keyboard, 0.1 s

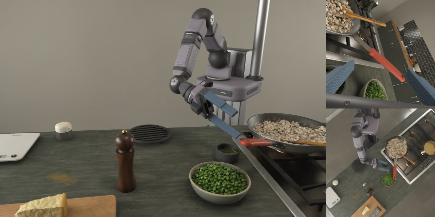R 231 326 795, 62 29 -73, -29 -78 -55, 128. Camera 475, 0 33 94, 100 -1 0

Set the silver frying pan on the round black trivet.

> d1 f5 s8 k2 e1 l3
